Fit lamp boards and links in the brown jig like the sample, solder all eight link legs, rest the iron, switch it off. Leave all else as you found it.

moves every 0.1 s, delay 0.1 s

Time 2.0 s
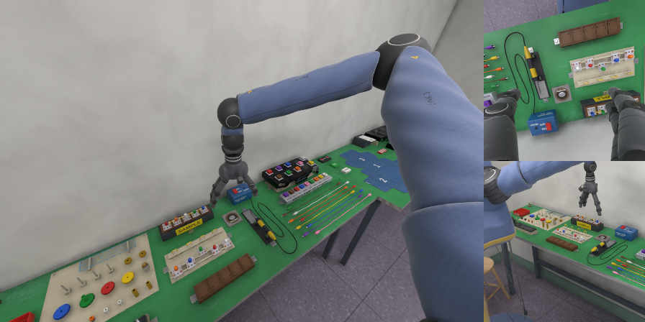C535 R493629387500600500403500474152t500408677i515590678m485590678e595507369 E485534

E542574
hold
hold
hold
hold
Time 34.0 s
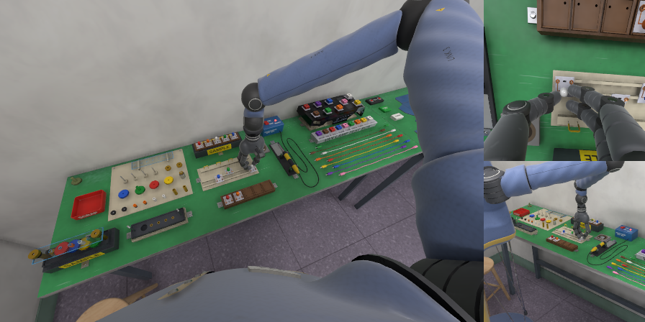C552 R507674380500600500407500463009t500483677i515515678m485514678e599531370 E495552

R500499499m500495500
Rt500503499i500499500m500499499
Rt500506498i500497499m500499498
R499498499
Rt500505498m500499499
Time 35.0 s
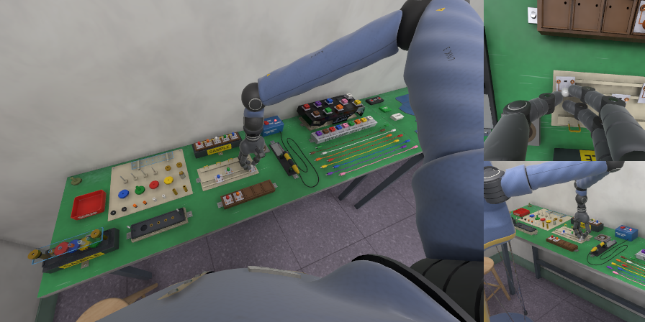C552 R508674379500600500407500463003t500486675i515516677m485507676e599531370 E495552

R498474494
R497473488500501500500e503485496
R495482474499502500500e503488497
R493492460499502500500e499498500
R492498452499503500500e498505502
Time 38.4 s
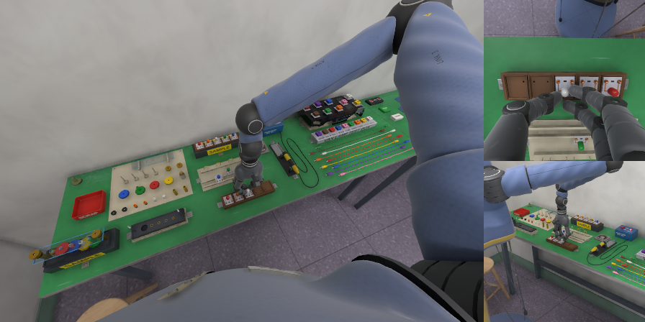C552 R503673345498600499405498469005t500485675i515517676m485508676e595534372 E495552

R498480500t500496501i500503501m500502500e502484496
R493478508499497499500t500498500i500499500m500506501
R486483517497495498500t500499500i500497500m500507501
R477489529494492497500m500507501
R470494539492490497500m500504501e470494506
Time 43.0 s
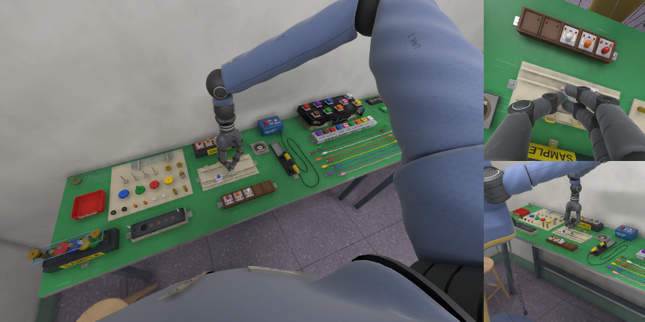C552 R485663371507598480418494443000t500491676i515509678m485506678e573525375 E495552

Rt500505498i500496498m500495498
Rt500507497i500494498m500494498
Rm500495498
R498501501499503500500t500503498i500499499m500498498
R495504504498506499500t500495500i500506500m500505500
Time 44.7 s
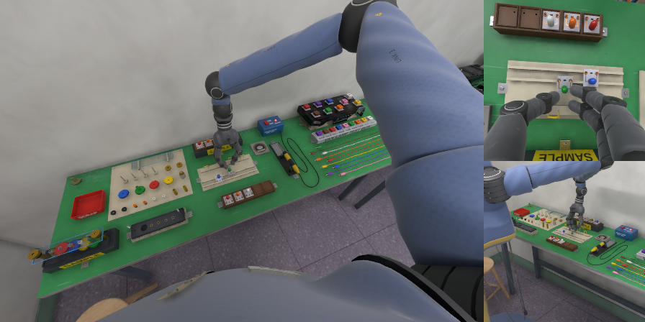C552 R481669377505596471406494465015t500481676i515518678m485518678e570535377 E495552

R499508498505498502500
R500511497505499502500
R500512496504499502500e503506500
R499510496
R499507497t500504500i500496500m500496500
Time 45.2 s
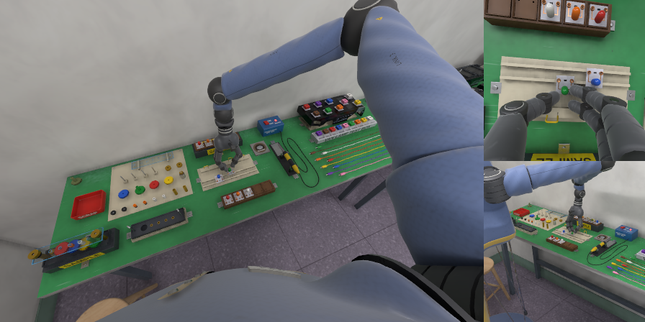C552 R481674376503597477407494463015t500481676i515518678m485518678e572536377 E495552

R499503499i500495500m500495500
R500502499t500505500m500495500
Rt500499500i500495500m500495500
Rt500499500i500501500m500495500
Rm500495500
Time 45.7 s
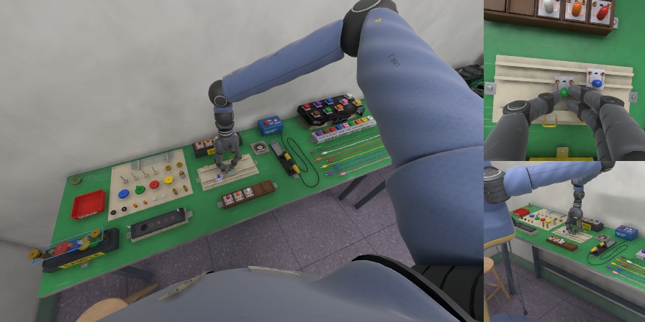C552 R480676376502597477408493463009t500483677i515515678m485514678e572537377 E495552

R501502499i500501500m500495500
R501501499m500495500
Rt500502500m500499500
Rt500505498i500497499m500499499
Rt500507497i500495498m500497498
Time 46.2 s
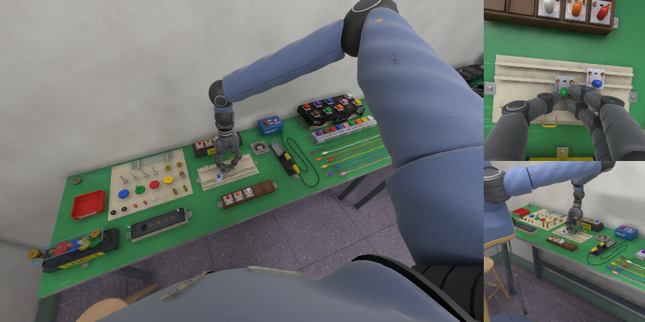C552 R480675376502597478408493463008t500482677i515515678m485510678e572537377 E495552

Rt500508497i500494498m500496498
hold
R500499499
R500491499
R500482499501500500500
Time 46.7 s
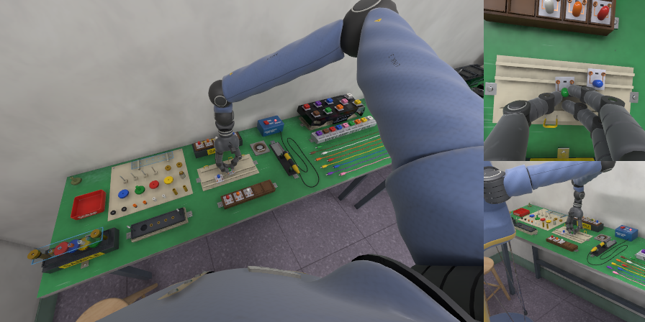C552 R481676376502597477407493463003t500485676i515515677m485506676e572537377 E495552

R501473497t500504498
R505469493502501500500
R515476485504502501500e526483493
R525488477506502503500e539490491
R534496471507502504500e549496488
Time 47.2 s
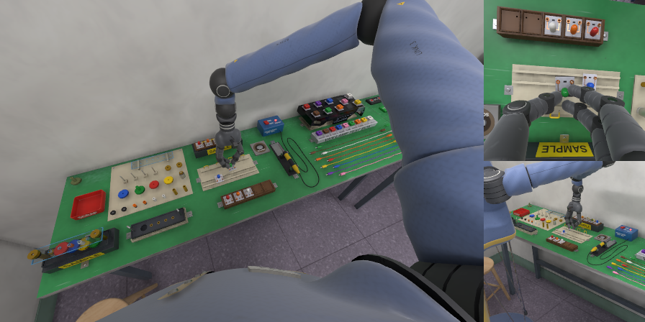C552 R483664374501598480407494464004t500485676i515515678m485506676e580529374 E495552

R537498468508503504500
R539499465509504504500
R537499466509503504500
R533501469507503504500
R528504474506503503500e536508485
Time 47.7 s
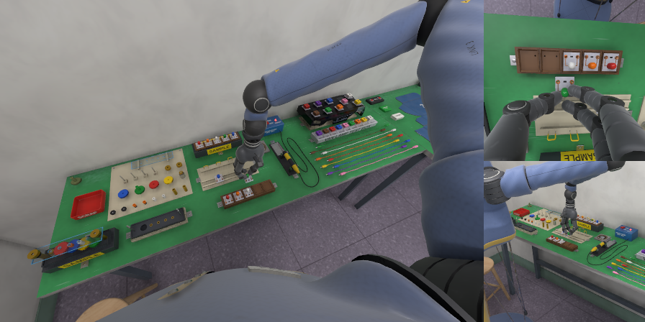C552 R502662358493600496406492468004t500485676i515515678m485506676e607528367 E495552

R519510483504502501500e524510491
R509514491502500500500e511513497
R502511496e506511499
R499504499e505506499
Re504502499
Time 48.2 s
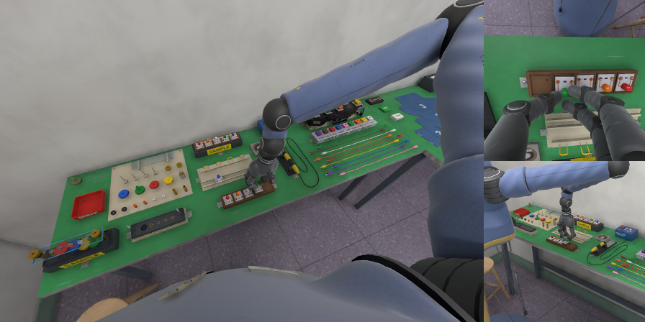C552 R513668349489599505405491470004t500485676i515515678m485506676e617533363 E495552

hold
hold
hold
hold
R500503499501499500500
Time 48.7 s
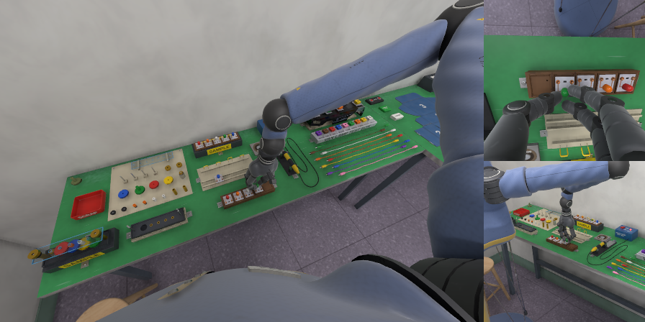C552 R513669349489599505405491470004t500485676i515515678m485506676e617534363 E495552

R500507499501498500500
R500506499500498500500
R500502499
R500500499
hold
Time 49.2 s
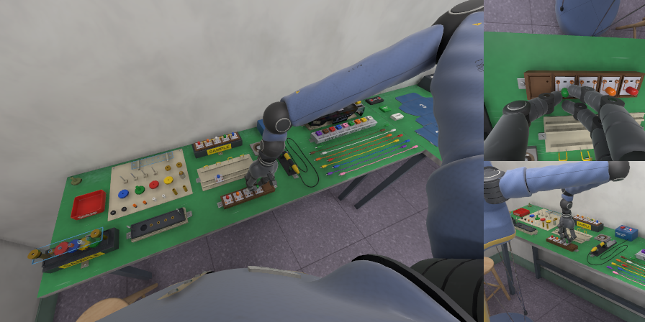C552 R513671349489599505406491467004t500485676i515515678m485506676e617536363 E495552

Rt500506498i500493498m500499500
hold
R499499499t500504498i500495498
R499500499t500501499i500498499
Rt500499500i500501500m500502500
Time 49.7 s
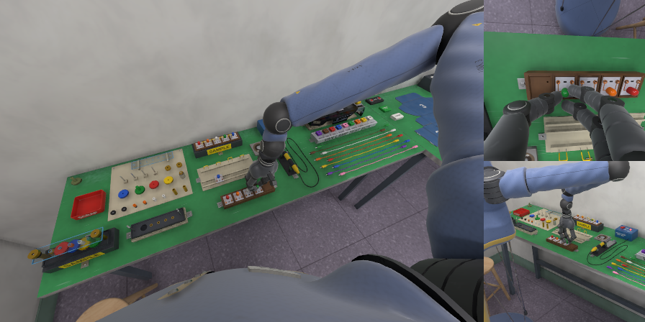C552 R514671349489599505406491467003t500485676i515515678m485505676e617536363 E495552

R499500499t500498500i500502500m500503500
hold
hold
Rt500498501
R499498499t500495501i500502500m500502500
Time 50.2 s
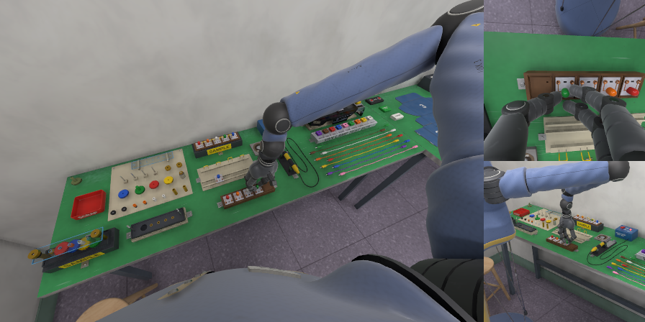C552 R514672349489599505406491467006t500484675i515517678m485508676e617537363 E495552

R499490499e501490498
R498481499t500494501i500501500m500502500e501484497
R490478502500500499500t500498501i500499500m500506501
R481482505t500501500i500499500m500507501
R467488511499499498500t500501500m500507501
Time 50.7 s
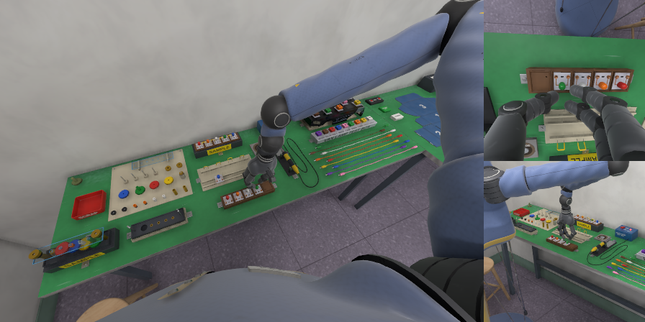C552 R511665350489599505406492467014t500479677i515518678m485512676e615531364 E495552

R457495514498498496500m500504501
R452498516499499496500e444495519
R451497516499499497500m500501501e445495515
R452496515499498497500e448497512
R453496515499499497500e450501511
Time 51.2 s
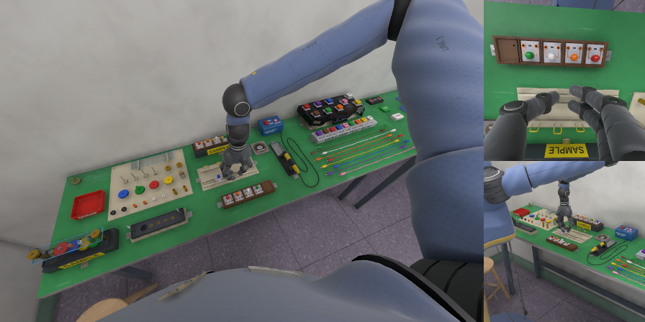C552 R490662357495600502406496466016t500480676i515518678m485518678e589526372 E495552

R457499514499499497500e453501508
R462503512500499498500
R475509508500499499500
R488512504
R496510501
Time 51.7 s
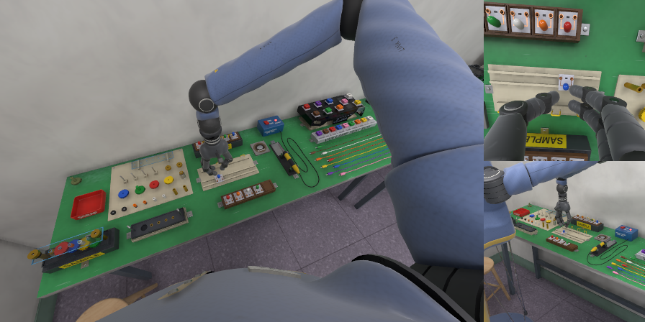C552 R469665365500600500407500464016t500480676i515518678m485518678e565528376 E495552

R499504499501500500500
hold
hold
hold
R500500499
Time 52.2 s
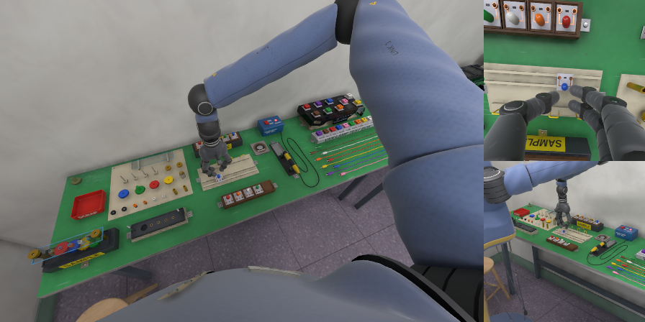C552 R469667365500600501407500463016t500480676i515518678m485518678e563530377 E495552

hold
hold
hold
R499505499
R499512499
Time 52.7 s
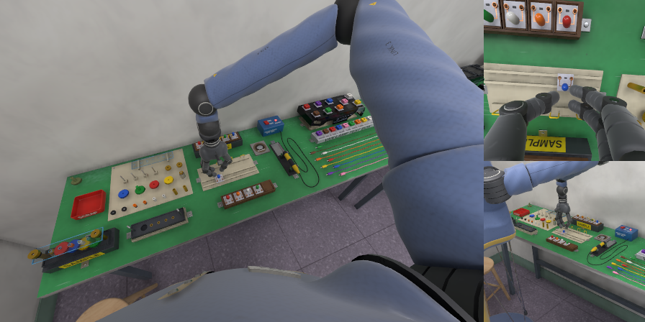C552 R469667365500600501407500463016t500480676i515518678m485518678e563530377 E495552

R500514499
R500513500500500500500
R500510499
R499506499t500504500i500496500m500496500
R499502499500500500500t500505500m500495500
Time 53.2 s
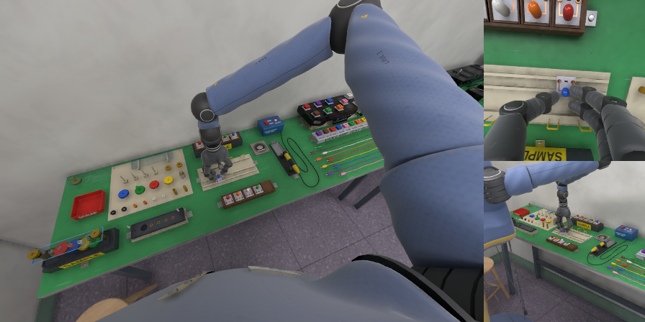C552 R469674365500600500407500463015t500480676i515517677m485518678e563536378 E495552

Ri500497501m500495500
Rt500499500i500497501m500495500e499500500
Rm500495500
Ri500496501m500495500
Rt500502499i500501500m500499499
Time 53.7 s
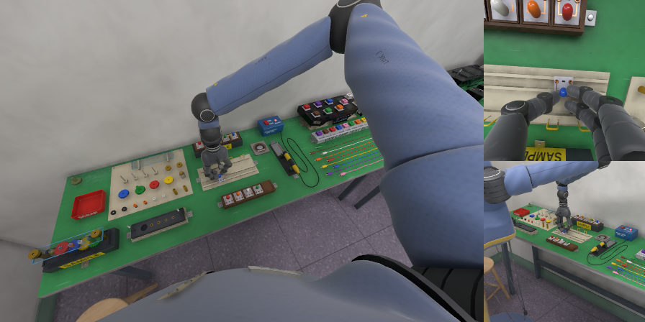C552 R469674365500600500407500464008t500481677i515512677m485510678e563535378 E495552

R500501499t500506498i500501500m500499499
R500500499t500509497i500498499m500497498
Rt500509497i500496499m500496498
hold
hold
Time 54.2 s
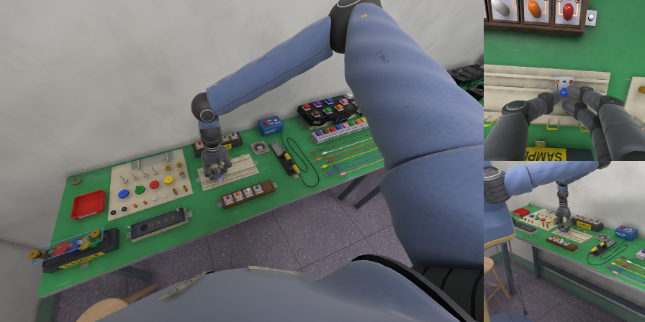C552 R469674365500600500407500464004t500483676i515513677m485506676e563535378 E495552

R499491499
R500481499
R503473498t500505498i500493497
R510473496t500504499i500495498e514481496
R523480494499501500500i500498500m500499500e526485495
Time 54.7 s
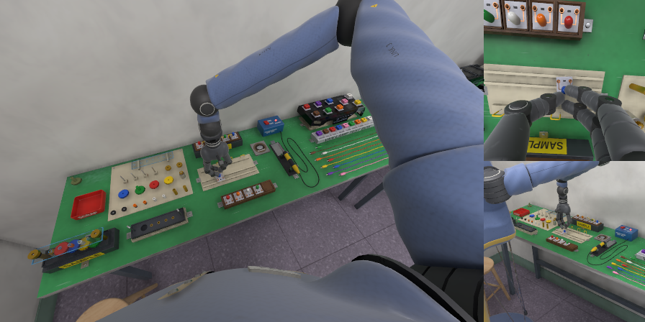C552 R470666365500600500407500463000t500489674i515509676m485505676e565531377 E495552

R534491492t500497503i500502503m500502503e538495495
R526497494500501500500t500499502i500500502m500501502e526499496
Rt500501502i500498502
Rt500504500i500497500
R498499499t500501500i500499500m500499500
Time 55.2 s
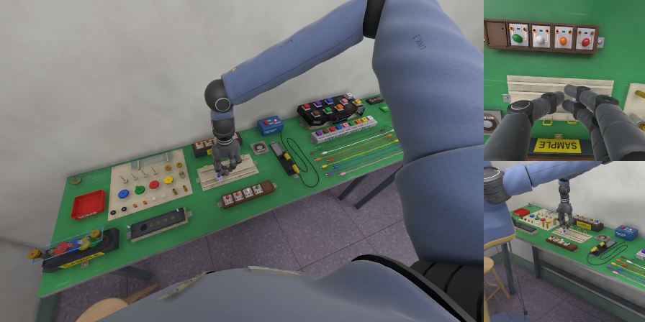C552 R481663363499600500406499465000t500490676i515508678m485507678e576526375 E495552

R494498500500499500500t500498500i500502499m500501500
R486498502t500493500i500506500m500506500
R477500504500498499500t500491500i500510500m500511500
R472503506500497499500t500492500i500509500m500511500
R476507505i500506500
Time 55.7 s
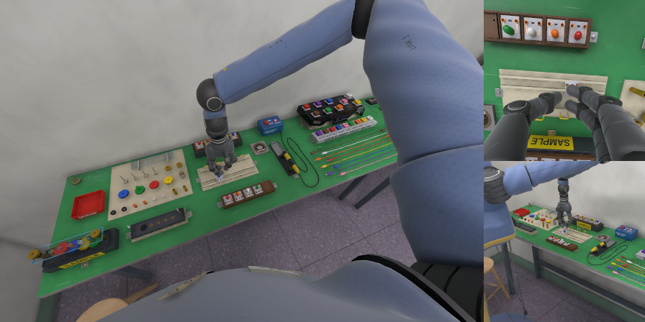C552 R474663364500600499407500462008t500483676i515514678m485514678e570527376 E495552

R488511502501499500500e486507502
R496510499e493505501
R499505499e500506501
hold
hold
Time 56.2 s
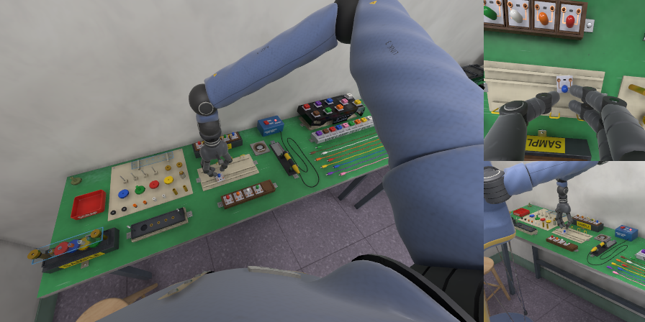C552 R469667365500600500408500461016t500480676i515518678m485519678e563530377 E495552

hold
hold
hold
R499503499500497500500
R498508500500494500500
R498511501500494500500
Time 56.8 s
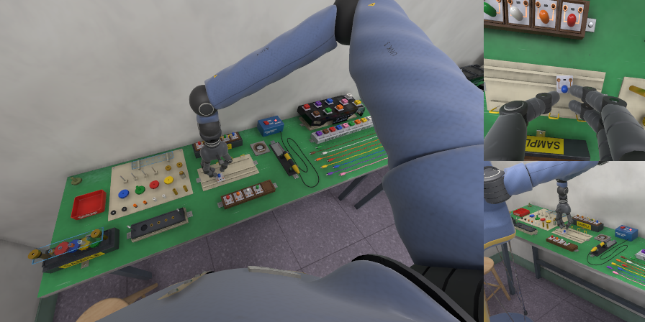C552 R469669366500600500409500458016t500480676i515518678m485519678e563530377 E495552

R498513501500496500500
R499511499500498500500
R499506498t500504500i500496500m500497500
R499503499m500496500
Rt500504500i500496500m500496500
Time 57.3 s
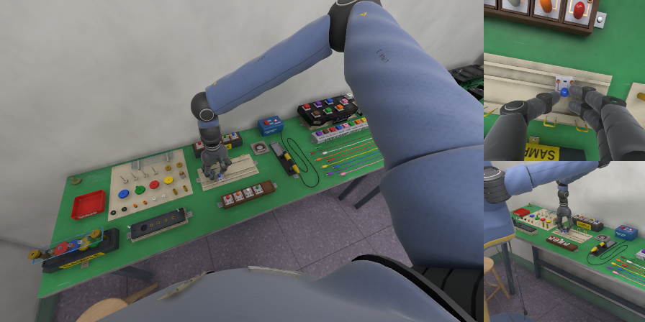C552 R469674366500600500412500453013t500482676i515516678m485518678e562535378 E495552

R500501499t500499500i500500501m500496500
Rt500499500i500501500m500496500
Rm500496500
Rm500496500
R500499499m500496500
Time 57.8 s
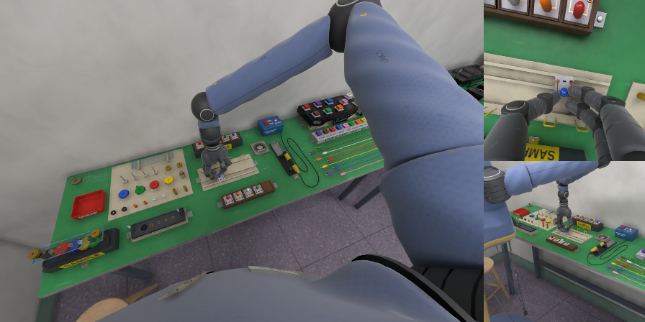C552 R469674366500600500412500453010t500482677i515515677m485512678e562535378 E495552

Ri500502501m500496500
Rt500503499i500500501m500500499
Rt500505498i500498500m500499499
Ri500498499
Rt500505498i500497499
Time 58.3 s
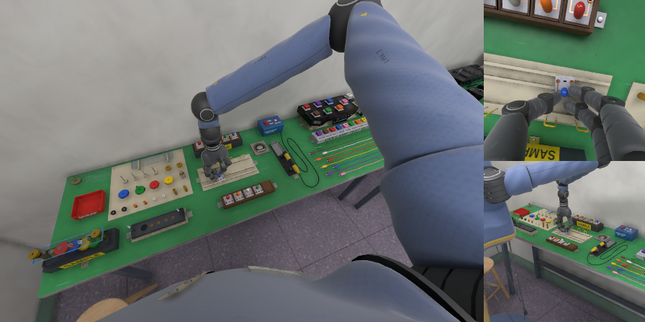C552 R469674366500600500412500453007t500483676i515516678m485509677e562535378 E495552

R499498499m500498499
R499490499
R500482499i500496499
R503474498t500504499i500495499m500498500e509482497
R510473496500501500500i500494498e515480496
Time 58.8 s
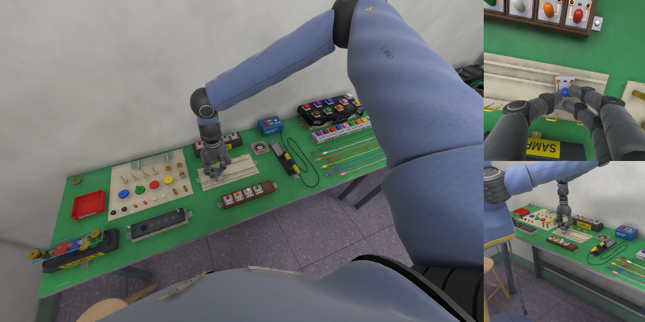C552 R469669366500600500412500453003t500486675i515516678m485507676e563532377 E495552

R524481494500502500500t500505499e527487495
R537492491499503500500i500493498m500498500e538494494
R545498489499504500500m500498499
R549499488499505500500t500505498
R549499487499505500500i500492497e553503489
